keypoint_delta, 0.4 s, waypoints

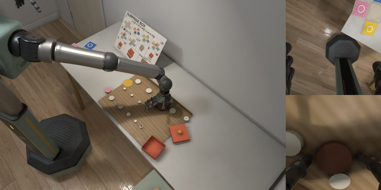R 135 1227 775, 0 100 1, -100 0 -1, 72, tips 0 -45 145, 23 101 131, 0 44 146, -23 103 129. L -723 856 1291, 0 100 0, 91 0 -42, 126, tips 0 76 145, 23 -74 147, 0 -74 147, -23 -74 147. Base. Camera 1252, 1 82 58, 100 -1 0

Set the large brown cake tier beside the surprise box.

R501498500477501499521501500t500508500i500502498m500489501r500500500 L502500500500499499500499499 B500500500
